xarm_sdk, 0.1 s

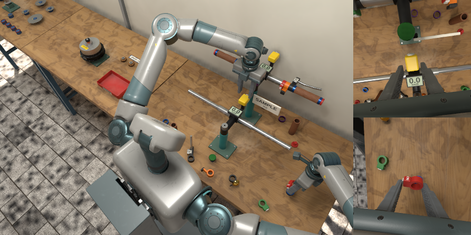R 472 -330 102, -10 14 -99, 100 -1 -10, 50. L 605 65 289, 1 0 -100, 13 -99 0, 44. Base. Camera -110 -372 1279, 34 47 -82, 73 -68 -9
right.set_servo_cartesian([471.5, -329.7, 102.3, -174.3, -8.0, 88.6])
right.set_gripper_position(334)
left.set_servo_cartesian([605.5, 64.6, 288.8, 179.9, -0.3, 7.5])
left.set_gripper_position(291)
base.move(0.0, 0.0, 0.0)

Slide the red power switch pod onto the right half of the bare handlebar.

right.set_servo_cartesian([494.5, -317.3, 115.5, -174.7, -19.8, 89.7])
right.set_gripper_position(268)
left.set_servo_cartesian([605.5, 64.9, 288.7, 179.9, -0.3, 7.5])
